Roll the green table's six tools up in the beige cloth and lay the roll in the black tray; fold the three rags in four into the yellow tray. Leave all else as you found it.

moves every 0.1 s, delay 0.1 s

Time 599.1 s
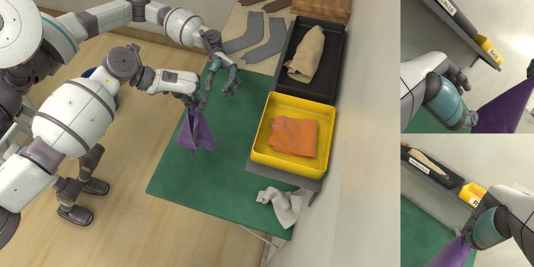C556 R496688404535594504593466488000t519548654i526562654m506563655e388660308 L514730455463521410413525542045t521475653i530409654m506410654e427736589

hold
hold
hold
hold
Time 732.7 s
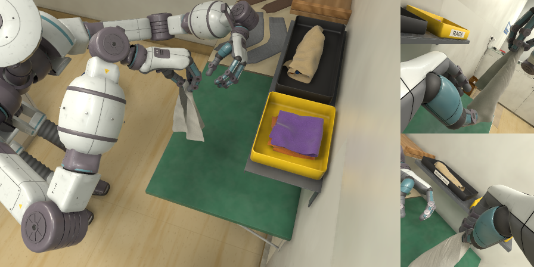C556 R489677413531595504594469511000t520552653i532565655m506564654e411695317 L512712451430553452450513586040t522472653i530412654m506412655e455740557

R497497499500491500500 L500501492499498503500
R498497499500491500500 L499502491498498504500
R498497498500490500500 L500502491498497505500i500501500
R498497498500490500500 L500502491498497505500
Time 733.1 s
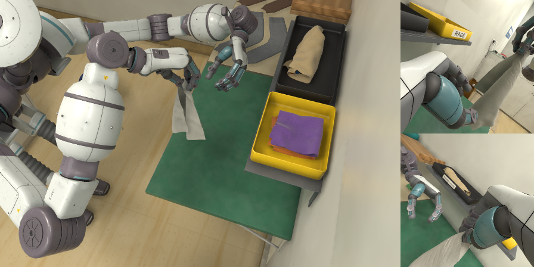C556 R488676413530595507592469523000t520552653i532564655m506564654e410697315 L512712448429548448447512584039t522472653i530412654m506412655e455741557

R498497498500489500500 L500502491498497504500
R497496499500489500500 L499502490498498504500
R497497498500489500500 L500502490498498505500
R498497498501489500500e496504496 L500502489498497505500
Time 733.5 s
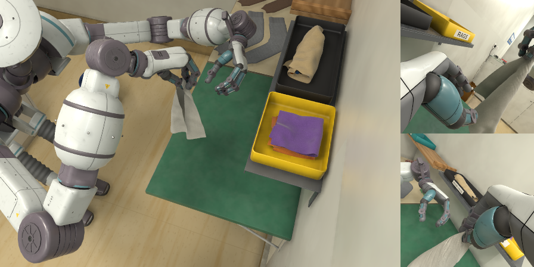C556 R487675413529595512587469538000t520552653i532564655m506564654e408700313 L512712444428542445443511582039t522472653i530413654m506412655e454743556

R498496498501489501500 L500502489498497505500
R497496498500488500500 L499502489498497505500
R498496499500488500500 L499502490498497505500
R498497498500488500500 L500502490498497505500
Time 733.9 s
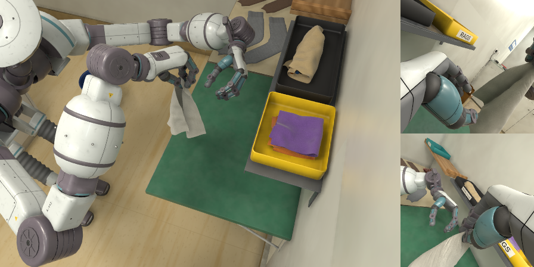C556 R486673412526595517580469551000t520552653i532564655m506564654e407702312 L511713439428535441439508579039t522472653i530413654m506412655e454746555

R498497499500488500500 L500502489498497505500
R498497498500489500500 L500502489498497505500t500499500m500501500
R498496499500489500500 L500502490498497505500t500497499i500501500
R498496499500489501500 L499502490498498505500t500499500i500500501
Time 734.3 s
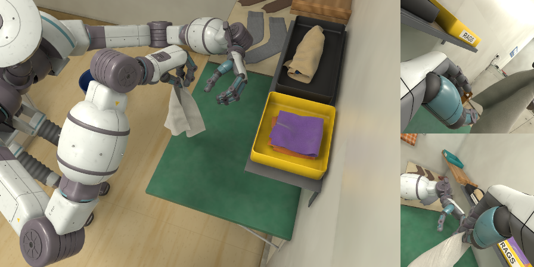C556 R485672412524595521570469564000t519552653i532564655m506564654e408704313 L511713434428528437435506576038t522471653i530413654m506413655e453748554

R498497499500489501500 L499502490498498504500
R498497498500490500500 L500502491499497504500
R498497498500490500500 L500502491499497504500i500501500
R498496499500490500500 L499502491498498504500
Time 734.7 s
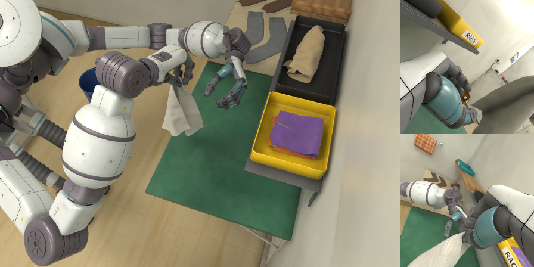C556 R484670411520595524560469574000t519552653i532564655m506565654e410706314 L511714430429523434433503574037t522471653i530413655m506413655e453750553

R498497499500491500500 L499502491498498504500
R499498499500492500500 L500501492499498504500e499501501
R499498499500492500500 L500501493499498504500e499500501
R498498500500493501500 L500500494499498503500
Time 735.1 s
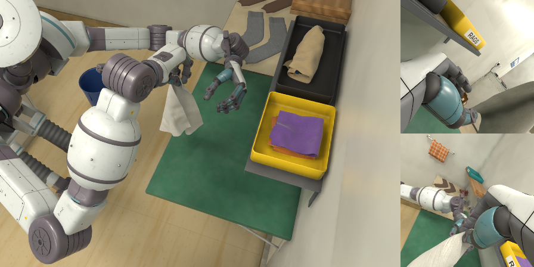C556 R483669411517595526550469581000t519552653i532564655m506565654e411707316 L511714427429517431431501572037t522471653i530413655m506413655e453752553

R499498499500494501500 L500502494499498503500
R499498499500494500500 L500501495499498502500
L500501497499499501500
hold
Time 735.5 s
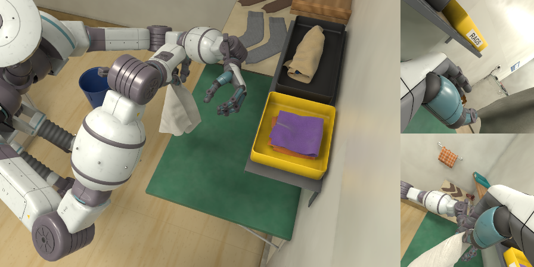C556 R483668411515595528544469584000t519552653i532564655m506565654e413707317 L511715425430514430429500570037t522471653i530413655m506413655e452753552

hold
hold
hold
hold
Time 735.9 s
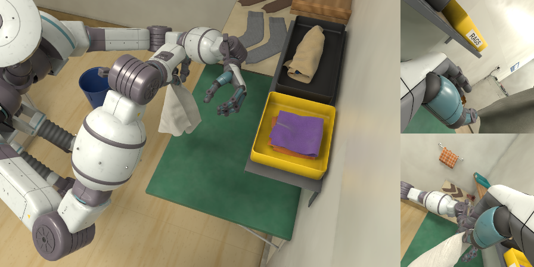C556 R483668411514595528544469584000t519552653i532564655m506565654e413707317 L511715425430514430429500570037t522471653i530413655m506413655e452753552

hold
hold
hold
hold
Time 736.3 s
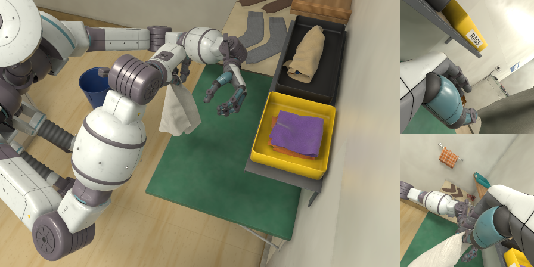C556 R483668411514595528544469584000t519552653i532564655m506565654e413707317 L511715425430514430429500570037t522471653i530413655m506413655e452753552

hold
hold
hold
hold
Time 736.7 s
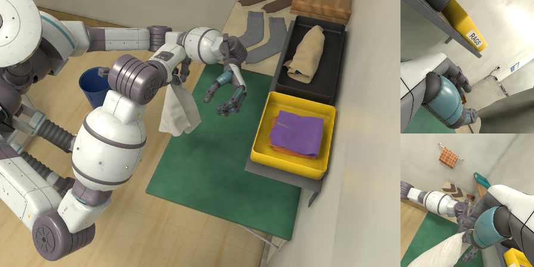C556 R483668411514595528544469584000t519552653i532564655m506565654e413707317 L511715425430514430429500570037t522471653i530413655m506413655e452753552

hold
hold
hold
hold
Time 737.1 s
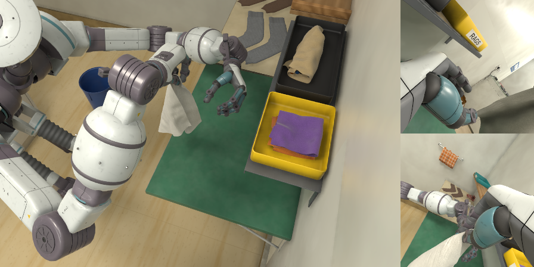C556 R483668411514595528544469584000t519552653i532564655m506565654e413707317 L511715425430514430429500570037t522471653i530413655m506413655e452753552

hold
hold
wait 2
L499500499
L498500498
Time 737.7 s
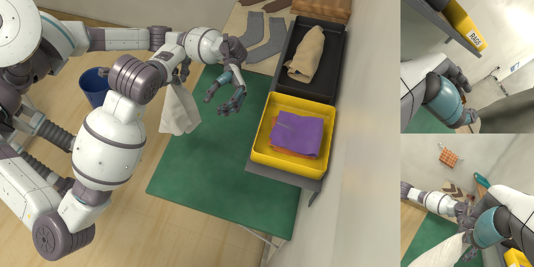C556 R483668411514595528544469584000t519552653i532564655m506565654e413707317 L511715425430514430429500570037t522471653i530413655m506413655e452753552

L496501496
L494501494
L492502492
L492502491
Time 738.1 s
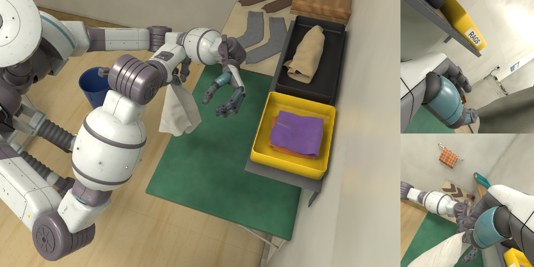C556 R483668411514595528544469584000t519552653i532564655m506565654e413707317 L509715423430514430429500570037t522471653i530413655m506413655e452753552

L491502490
L490502489
L489502489
L489502489
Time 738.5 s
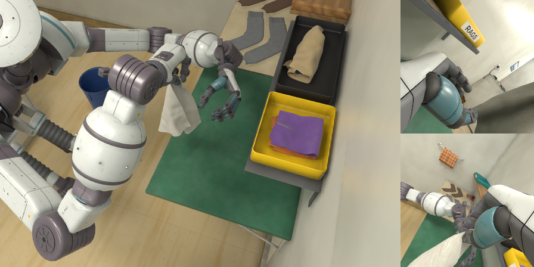C556 R483668411514595528544469584000t519552653i532564655m506565654e413707317 L505716418430514430429500570037t522471653i530413655m506413655e452755551

L489501489
L490502489e501499500
L491502490
L491502491
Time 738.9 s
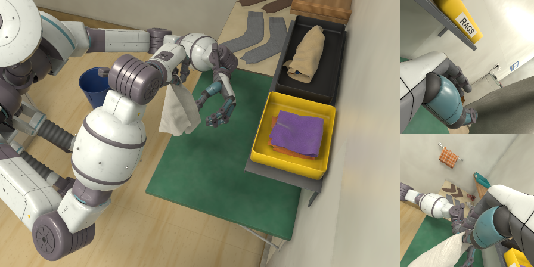C556 R483668411514595528544469584000t519552653i532564655m506565654e413707318 L501717414430514430429500570037t522471653i530413655m506413655e452755551

L493501492
L494501493
L495501495
hold
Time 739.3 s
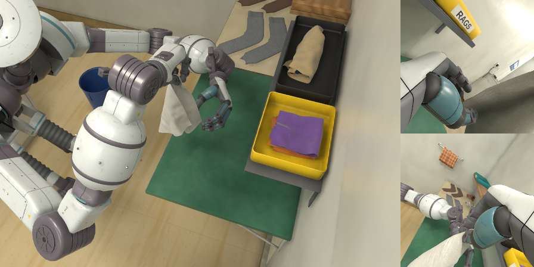C556 R483668411514595528544469584000t519552653i532564655m506565654e413707318 L498717410430514430429500570037t522471653i530413655m506413655e452756550

L499500499
hold
Lt500496500i500505500m500504500
Lt500495500i500507500m500505500
Lt500495500i500507500m500505500
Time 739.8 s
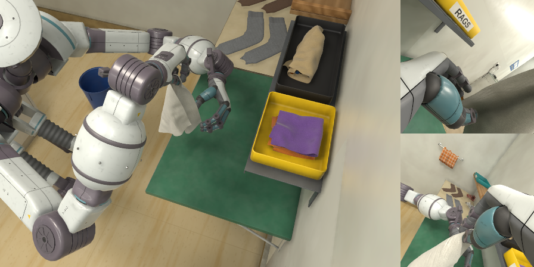C556 R483668411514595528544469584000t519552653i532564655m506565654e413707318 L497717410430514430429500570034t522469653i530416655m506415655e452756550

Lt500495500i500507500m500505500
Li500507500m500505500
Lt500496500i500507500m500505500
Lt500496500i500507500m500505500
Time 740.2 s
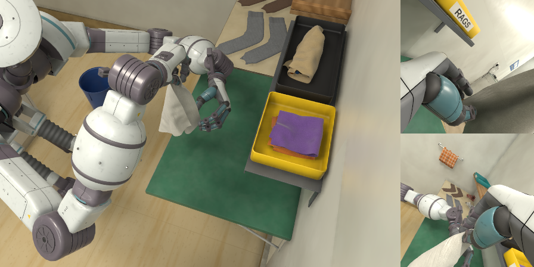C556 R483668411514595528544469584000t519552653i532564655m506565654e413707318 L497717410430514430429500570020t522464653i530424655m506421655e452756550

Lt499495500i500507500m500505500
Lt499495500i500507499m500505500
Lt500495500i500506499m500505500
Lt500495500m500505500
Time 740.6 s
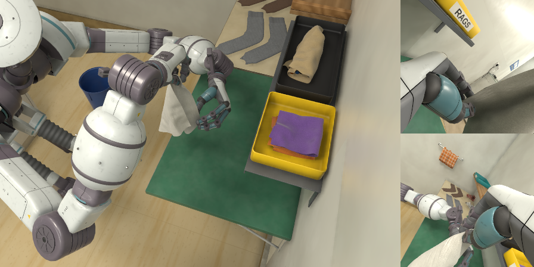C556 R483668411514595528544469584000t519552653i532564655m506565654e413707317 L497717410430514430429500570008t521458653i530433655m506427655e452756550

Lt500495500m500506500
Lt500495500m500506500
Lt500495500i500503500m500506500
Lt500494500i500505500m500506500
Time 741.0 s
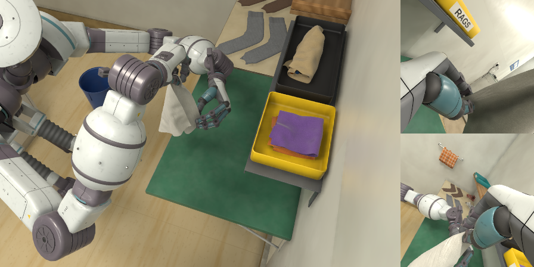C556 R483668411514595528544469584000t519552653i532564655m506565654e413707317 L497717410430514430429500570000t521454654i530435655m506434655e452756550

Lt500493499
Lt500491499
Lt501489497i500507498m500503498
Lt502480493i499513495m500506497
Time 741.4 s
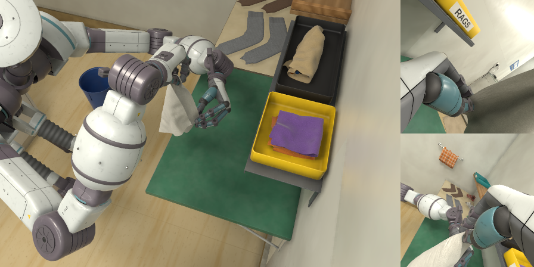C556 R483668411514595528544469584000t519552653i532564655m506565654e413707317 L497717410430514430429500570000t521453655i530436655m506438656e452756550

Lt503470488i499520492m501510495
Lt503469487i498522491m501510495
hold
hold
Li496520491
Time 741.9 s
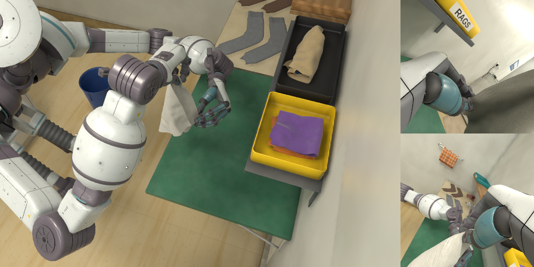C556 R483668411514595528544469584000t519552653i532564655m506565654e413707318 L497717410430514430429500570000t522452654i533437655m507441654e452756550

hold
hold
hold
hold
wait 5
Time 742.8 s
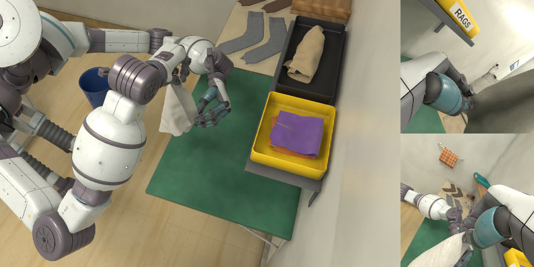C556 R483668411514595528544469584000t519552653i532564655m506565654e413707318 L497717410430514430429500570000t523451654i534436655m507441654e452756550

hold
hold
hold
hold
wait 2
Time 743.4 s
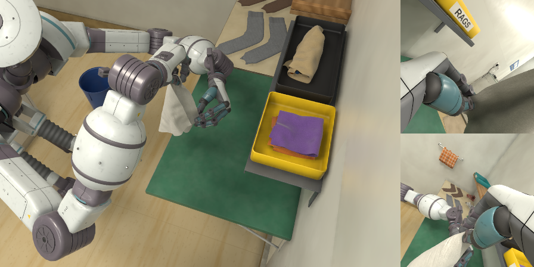C556 R483668411514595528544469584000t519552653i532564655m506565654e413707318 L497717410430514430429500570000t523451654i534436655m507441654e452756550

hold
R500500499500499499500
R500501498501498499500
R500501496501496498500 L500500501501499499500
R501502494502495497500 L501499501502499497500
R501502493502494497500 L501499501502499496500
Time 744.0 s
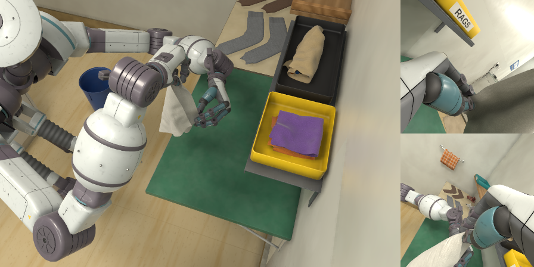C556 R483669410515594529540467586000t519552653i532564655m506565654e412710317 L497717410431515429428500570000t523451654i534436655m507441654e452755551

R500502492502494497500 L501499501503499496500
R500502492502494497500 L501499501503499496500
R501502491502495497500 L501498502503499496500
R501502489502495497500e496509497 L500499501503499495500
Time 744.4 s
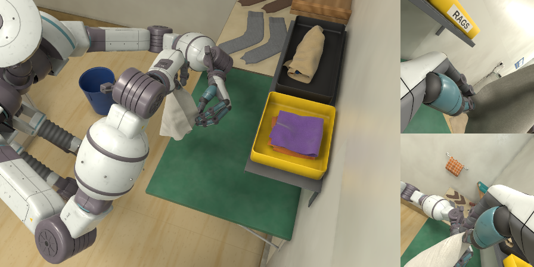C556 R483669407517593534531462587000t519552653i532564655m506565654e412714317 L498717411433522429428502569000t523451654i534436655m507441654e453752552

R501503488503495496500e495510496 L501498501504498495500
R500504488503495496500e495511496 L501498501504498495500
R500504488503495496500 L501498502504498494500
R500504488502495496500 L501499502505498494500
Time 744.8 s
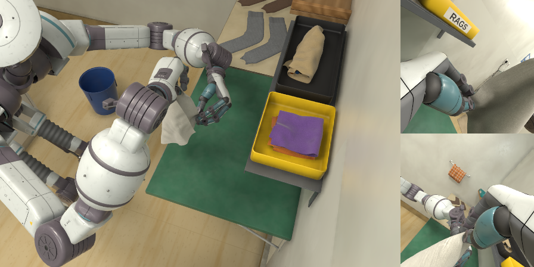C556 R483671401520590539521457588000t519552653i532564655m506565654e410718316 L499717411437532429426504567000t523451654i534436655m507441654e453748554

R500505488502495496500 L502499501505498494500
R500504487503495495500 L501498500504498494500
R500505486503495495500 L501498500504498494500
R500506486503495495500 L501498500505497495500
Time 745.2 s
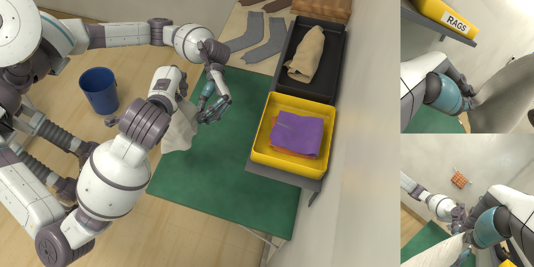C556 R483672397523587544513453587000t519552653i532564655m506565654e408723315 L499717412442540429425506565000t523451654i534436655m507441654e454744556

R500506487503495495500 L501498500504497495500
R499507486504495495500 L500498500504498495500
R499507485503495494500 L500499499504498495500
R499509484503496494500 L501497499505497495500
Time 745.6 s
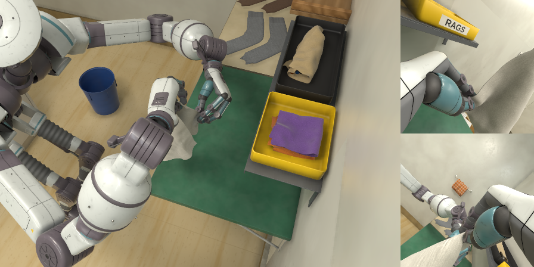C556 R483675392526583550503448585000t519552653i532564655m506565654e406730314 L500716412447549430423507563000t523451654i534436655m507441654e455740557

R499509484503496494500 L501498499505497495500
R499509484504496494500 L501497499505497495500
R499509484504496494500 L501498498505496495500e503486503
R500510485504496494500e491515497 L501497498505496494500
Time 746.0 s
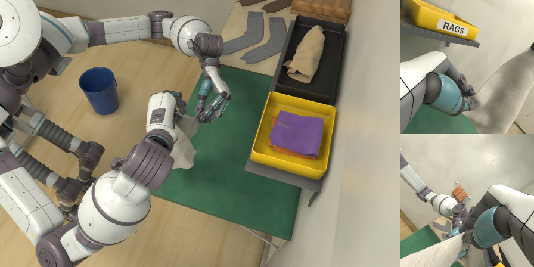C556 R483678385531577556493443582000t519552653i532563655m506565654e404737314 L501716411454557432421509560000t523451654i534436655m507442654e456735557

R500510485504496494500e492514498 L501497498505496494500
R500510486504497494500 L501496498505496494500
R501511487504497494500 L501498498505496495500
R501507492 L501498499504498497500
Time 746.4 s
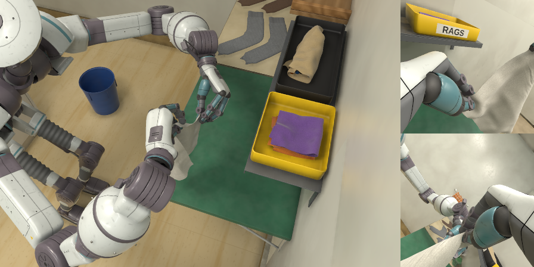C556 R483682379535571562484439578000t519552653i532563655m506565654e401743314 L502715411463565434418511556000t523451654i534436655m507442654e457730558

hold
R500500501500500500500
hold
R500500500
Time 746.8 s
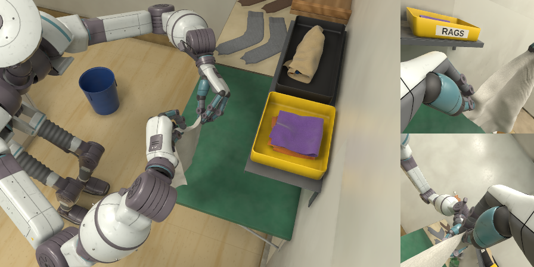C556 R483683378535569563482438577000t519552653i532563655m506565654e400744314 L502715411465567435418511556000t523451654i534436655m507442654e458730557

R500500498500500499500 L500499499500499499500
R500505494502499497500 L501498498502498497500
R500509490504498495500 L501497498504497496500
R501512487505497494500 L501497497506496495500
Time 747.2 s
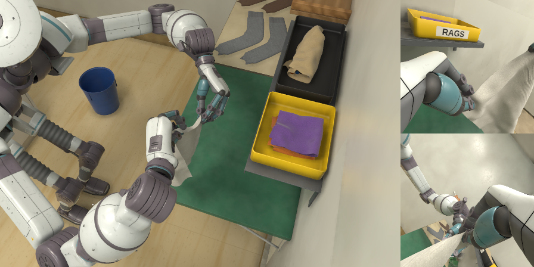C556 R483684377537567565480438575000t519552653i532563655m506565654e399747314 L502714410468569435417512554000t523451654i534436655m507442654e458728557

R501513486505498494500 L501498497506495495500
R502514487505498494500 L501497497506495495500
R501514488505498494500 L501497498506496495500
R502513488505498493500 L501497498506496495500
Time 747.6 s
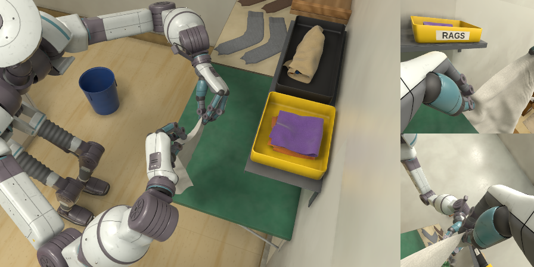C556 R484689371540558571471434570000t519552653i532563655m506565654e397754316 L503713409477577440414514550000t523451654i534436655m507442654e460724555

R502513488505499494500 L501498497505496495500
R502513489505499494500 L501498497505496495500
R502513490505500494500 L501498497506496495500
R502514491505500494500 L501498496507496495500
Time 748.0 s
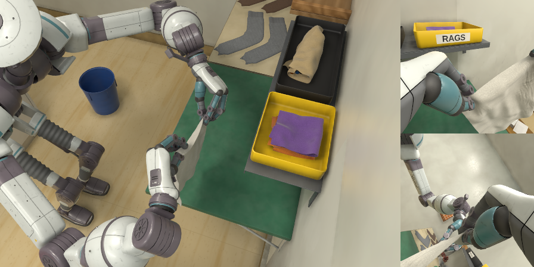C556 R485694367544548576464432564000t519552653i532563655m506565654e395761319 L504713408486582445413516546000t523451654i534436655m507442654e462721552

R502513491505500494500 L501497495507496495500
R502513491505499494500 L501497495507495495500
R502513492505499495500e495512505 L500497495507495495500e507486489
R503514492505500495500 L500497495508495495500
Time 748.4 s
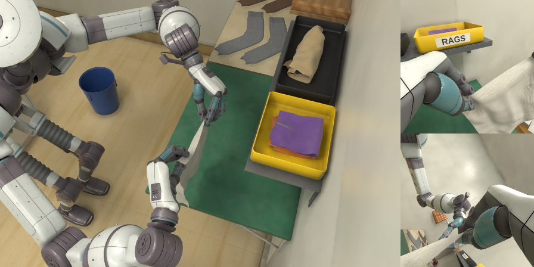C556 R486699363547539579458431559000t519552653i532563655m506565654e393767322 L505712407495588453411518542000t523451654i534436655m507442654e465717547

R503514491505501495500 L500497495508495495500
R503516491505501496500 L500498495507495495500
R504515492505501496500 L501499495507495495500
R504514493505501496500 L501498495507496495500
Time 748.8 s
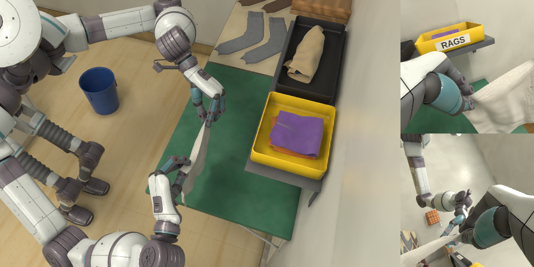C556 R487705360550529581454430554000t519552653i532563655m506565654e391773325 L505711405505592462410520538000t523451654i534436655m507442654e468712542

R503513494504501496500 L500498495506496495500
R502512494504501495500 L500499496506496496500
R502511495505502495500 L500498496505496497500
R502510496505502495500 L500498497504497497500
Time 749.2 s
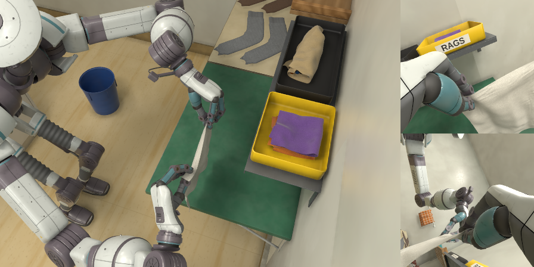C556 R488710357553520582450429550000t519552653i532563655m506565654e390777329 L506710404513595471409523534000t523451654i534436655m507442654e470708536

R502509496504501495500 L500500498504498498500
R501506497503501496500 L500499498503499498500
R501504498502501498500
R500502498501500499500
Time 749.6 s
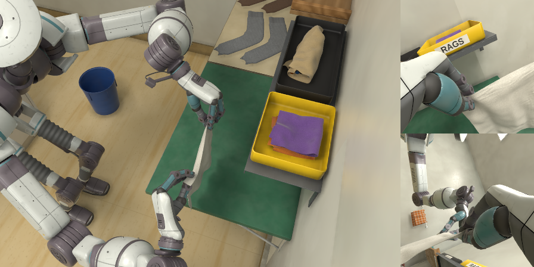C556 R489713356556512582447430547000t519552653i532563655m506565654e390781332 L506710403516596475409524533000t523451654i534436655m507442654e471707533

hold
hold
hold
hold
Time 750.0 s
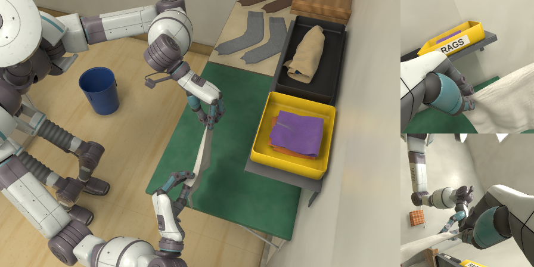C556 R489713356556512582446430546000t519552653i532563655m506565654e390781332 L506710403516596476409524533000t523451654i534436655m507442654e471707533

hold
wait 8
R501500499 L502501500
R503501498 L503502499
R506503497 L506503498
